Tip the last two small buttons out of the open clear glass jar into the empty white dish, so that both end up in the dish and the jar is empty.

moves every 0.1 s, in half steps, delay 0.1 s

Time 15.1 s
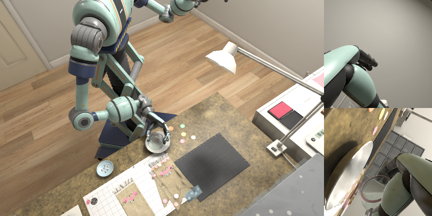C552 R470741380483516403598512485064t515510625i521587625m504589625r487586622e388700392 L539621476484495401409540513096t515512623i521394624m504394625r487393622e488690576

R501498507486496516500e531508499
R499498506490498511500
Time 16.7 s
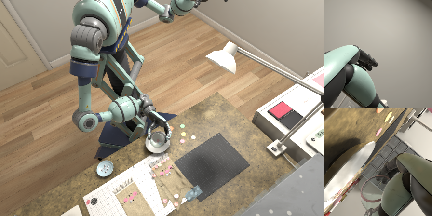C552 R473738380484510402598516486064t515510625i521587625m504589625r487586622e392699389 L539621476484495401409540513096t515512623i521394624m504394625r487393622e488690576

R514470489520508472500
R518472486520506472500e518498491
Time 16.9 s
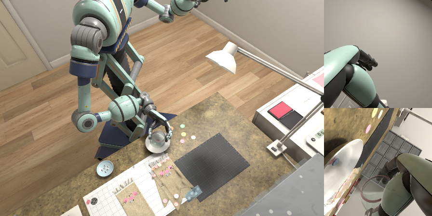C552 R474735380483520404598506483064t515510625i521587625m504589625r487586622e391698388 L539621476484495401409540513096t515512623i521394624m504394625r487393622e488690576

R520474485518506471500e519500491
R521476483518508471500e521504497
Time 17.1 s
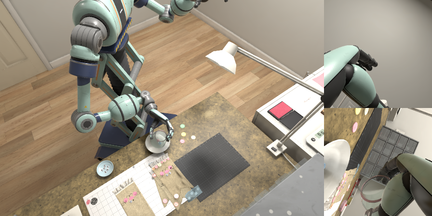C552 R477733378483529406598497481064t515510625i521587625m504589625r487586622e392698386 L539621476484495401409540513096t515512623i521394624m504394625r487393622e488690576

R522478482520510472500
R525476481521510470500
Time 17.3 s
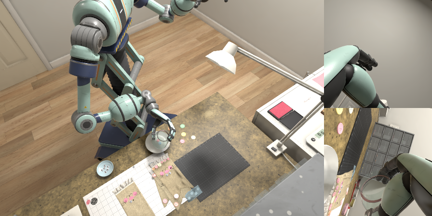C552 R479731376483538409597488477064t515510625i521587625m504589625r487586622e392697386 L539621476484495401409540513096t515512623i521394624m504394625r487393622e488690576

R526478481521508470500
R527482480520508472500
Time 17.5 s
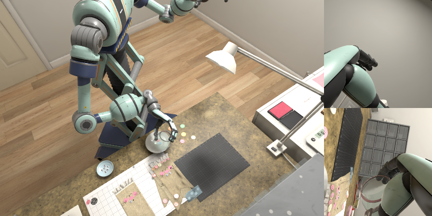C552 R482729374484547413594479472064t515510625i521587625m504589625r487586622e393697386 L539621476484495401409540513096t515512623i521394624m504394625r487393622e488690576

R528484478518510471500
R531484477518510471500
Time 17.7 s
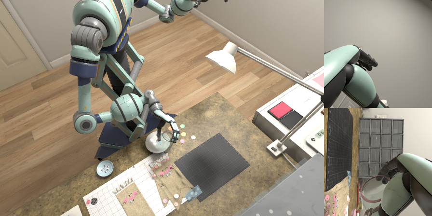C552 R486728372487555417590471467064t515510625i521587625m504589625r487586622e394698386 L539621476484495401409540513096t515512623i521394624m504394625r487393622e488690576

R530484479520510472500
R529486476520510472500
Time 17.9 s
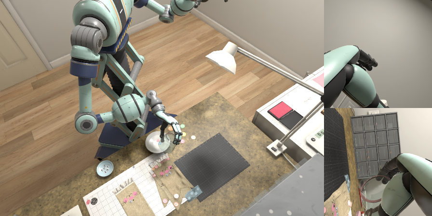C552 R490726370490562422585464461064t515510625i521587625m504589625r487586622e395698386 L539621476484495401409540513096t515512623i521394624m504394625r487393622e488690576

R529488476518510471500t501530495r501495500
R531490477518510471500
